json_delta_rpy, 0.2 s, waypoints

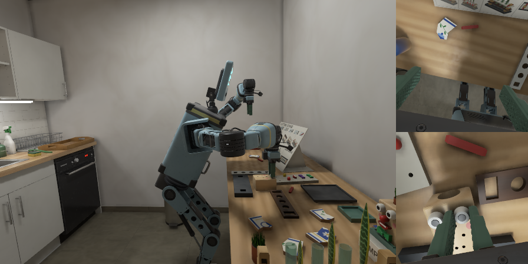R 416 -317 81, -1 -1 -100, 6 -100 1, 21. L 378 210 354, 0 0 -100, 0 -100 0, 110. Base. Camera 187 -1363 451, -12 98 -14, 99 11 -5

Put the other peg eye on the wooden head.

{"right": {"position": {"x": 0.0, "y": 0.0, "z": -4.4}, "rotation": {"roll": 0.0, "pitch": 0.1, "yaw": 0.0}, "grip": 0.00}, "left": {"position": {"x": 0.3, "y": 0.1, "z": -0.2}}, "base": {"forward": -0.2, "left": -0.1, "turn_left": 0.0}}
